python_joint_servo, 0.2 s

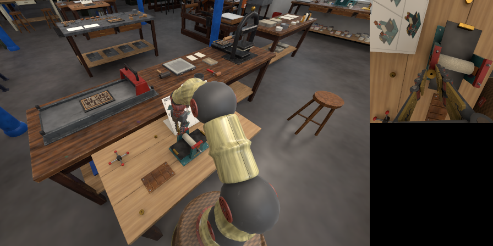R joints 11 4 49 77 0 49 -128, 586 -106 157, 0 0 -100, -89 -47 0, 23. Torso joints 276. Base. Head -29 48. Camera 46 152 906, 58 -32 -75, -48 -88 0
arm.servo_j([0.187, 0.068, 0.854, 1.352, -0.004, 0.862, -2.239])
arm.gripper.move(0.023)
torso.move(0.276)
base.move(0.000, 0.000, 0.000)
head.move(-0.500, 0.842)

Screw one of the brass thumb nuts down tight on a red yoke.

arm.servo_j([0.186, 0.074, 0.848, 1.353, -0.005, 0.863, -1.757])
arm.gripper.move(0.000)
